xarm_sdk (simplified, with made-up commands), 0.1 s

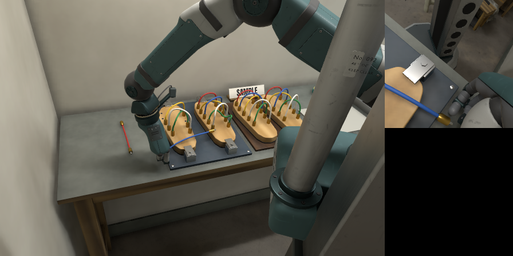R 172 511 18, 48 15 -87, -68 -55 -48, 11, tips 18 28 107, 18 66 108, 7 43 73. Base. Camera -437 279 612, 77 18 -61, 27 -96 6
arm.set_servo_cartesian([171.5, 511.2, 18.2, -151.2, -9.1, -55.9])
arm.set_gripper_position(101)
arm.move_thumb(17.6, 28.2, 106.5)
arm.move_index(17.6, 66.0, 107.8)
arm.move_middle(6.7, 43.2, 73.0)
base.move(0.0, 0.0, 0.0)

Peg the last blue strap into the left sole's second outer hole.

arm.set_servo_cartesian([169.6, 510.8, 42.2, -150.2, -9.0, -59.1])
arm.set_gripper_position(102)
arm.move_thumb(17.6, 28.3, 106.5)
arm.move_index(17.4, 66.3, 107.8)
arm.move_middle(6.7, 43.3, 73.7)
